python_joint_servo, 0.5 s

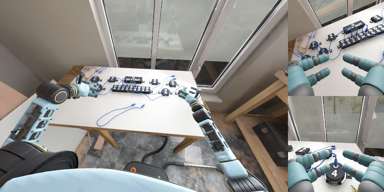R joints 11 23 -23 90 -27 -7 143, 647 -181 106, 96 26 -5, 26 -97 0, 25, tips 19 -21 109, 19 21 109, -19 21 109, -19 -21 109. L joints -27 44 33 135 46 -65 86, 460 394 182, 78 0 -62, -18 -95 -23, 26, tips 19 21 109, 19 -21 109, -19 -21 109, -19 21 109. Torso joints 693. Base. Head 12 50. Camera 127 17 588, 62 13 -77, 21 -98 0
right.servo_j([0.189, 0.410, -0.395, 1.574, -0.479, -0.127, 2.500])
right.gripper.move(0.025)
right.move_thumb(0.019, -0.021, 0.109)
right.move_index(0.019, 0.021, 0.109)
right.move_middle(-0.019, 0.021, 0.109)
right.move_ring(-0.019, -0.021, 0.109)
left.servo_j([-0.474, 0.765, 0.578, 2.362, 0.798, -1.132, 1.509])
left.gripper.move(0.026)
left.move_thumb(0.019, 0.021, 0.109)
left.move_index(0.019, -0.021, 0.109)
left.move_middle(-0.019, -0.021, 0.109)
left.move_ring(-0.019, 0.021, 0.109)
torso.move(0.693)
base.move(0.000, 0.000, 0.000)
head.move(0.208, 0.881)

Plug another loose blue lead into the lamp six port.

right.servo_j([0.547, 0.812, -0.852, 1.812, -0.094, -0.537, 2.329])
right.gripper.move(0.026)
left.servo_j([-0.475, 0.764, 0.579, 2.362, 0.799, -1.130, 1.508])
